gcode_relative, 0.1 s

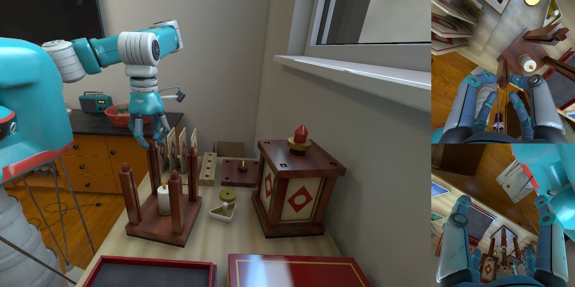R 245 -66 343, 0 0 -100, -9 100 0, 126, tips 0 -73 123, 72 0 123, 0 72 123, -72 0 123. L 369 217 203, -1 -1 -100, 99 11 -1, 33, tips 0 23 123, 23 0 123, 0 -23 123, -23 0 123. Base. Camera 685 -179 427, -30 85 -43, 94 34 2

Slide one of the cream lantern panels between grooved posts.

T2 G91 G1 X-0.8 Y0.3 Z5.1 A0.0 B0.0 C0.0 S32.7
